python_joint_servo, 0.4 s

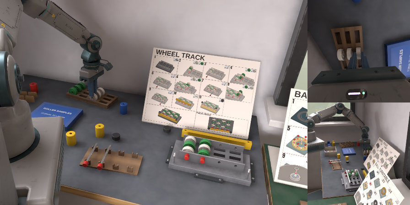R joints -7 69 -45 87 59 50 65, 595 -206 50, 0 0 -100, -82 57 0, 12. Torso joints 600. Base. Camera -526 -219 648, 85 -20 -50, -19 -98 7
arm.servo_j([-0.131, 1.203, -0.790, 1.519, 1.032, 0.879, 1.139])
arm.gripper.move(0.012)
torso.move(0.600)
base.move(0.000, 0.000, 0.000)

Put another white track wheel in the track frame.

arm.servo_j([-0.138, 1.180, -0.802, 1.530, 1.018, 0.893, 1.144])
arm.gripper.move(0.006)
